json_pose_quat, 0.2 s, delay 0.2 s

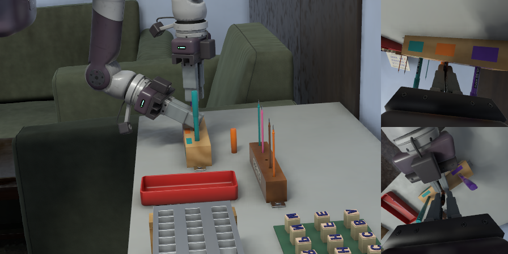R 451 -37 122, 0 0 -100, 61 79 -1, 15. L 449 -40 68, 78 -45 -43, 50 87 -1, 9. Base. Camera 165 -1286 466, 20 93 -31, 97 -23 -6
{"right": {"position": [0.451, -0.037, 0.122], "rotation": [0.001, -0.323, -0.946, 0.003], "gripper": 0.015}, "left": {"position": [0.449, -0.040, 0.068], "rotation": [0.515, 0.217, 0.817, -0.141], "gripper": 0.009}, "base": [0.000, 0.000, 0.000]}

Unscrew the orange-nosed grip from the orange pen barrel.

{"right": {"position": [0.448, -0.039, 0.123], "rotation": [-0.001, -0.323, -0.947, 0.001]}, "left": {"position": [0.448, -0.040, 0.068], "rotation": [0.516, 0.220, 0.816, -0.140], "gripper": 0.000}}
